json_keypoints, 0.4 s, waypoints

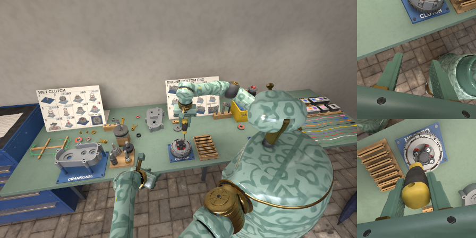R 466 3 261, 0 0 -100, 69 73 0, 32. L 403 274 174, 23 -63 -74, -94 -34 0, 42. Base. Camera 34 467 865, 54 -52 -67, -70 -71 -1
{"right": {"points": [465.8, 2.9, 381.0, 448.3, -16.0, 260.9, 484.2, 21.8, 261.1]}, "left": {"points": [375.7, 350.1, 263.3, 373.5, 263.5, 174.6, 432.0, 284.6, 174.3]}, "base": [0.0, 0.0, 0.000]}

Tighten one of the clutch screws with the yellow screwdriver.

{"right": {"points": [463.0, 3.5, 376.4, 444.2, 6.8, 256.0, 485.9, -0.9, 256.8]}, "left": {"points": [376.4, 350.1, 263.3, 374.2, 263.5, 174.6, 432.7, 284.7, 174.3]}, "base": [-0.1, -0.1, 0.000]}
